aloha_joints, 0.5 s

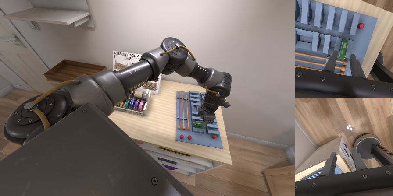R joints 130 56 -129 116 -77 17 44, 446 -415 313, 0 0 -100, -98 -18 0, 40. L joints 91 0 -116 74 -57 6 -74, 570 1 119, 7 -13 -99, -87 -49 0, 32. Torso joints 837. Base. Head 40 50. Camera 109 49 708, 49 41 -77, 64 -77 0
[1.585, -0.008, -2.022, 1.287, -0.998, 0.101, -1.288, 0.30, 2.277, 0.972, -2.259, 2.031, -1.336, 0.299, 0.775, 0.36, 0.837, 0.000, 0.000, 0.000, 0.697, 0.873]

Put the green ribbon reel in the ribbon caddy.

[1.509, -0.032, -2.063, 1.214, -0.951, 0.069, -1.327, 0.30, 2.277, 0.973, -2.258, 2.032, -1.337, 0.298, 0.776, 0.36, 0.837, 0.000, 0.000, 0.000, 0.695, 0.873]
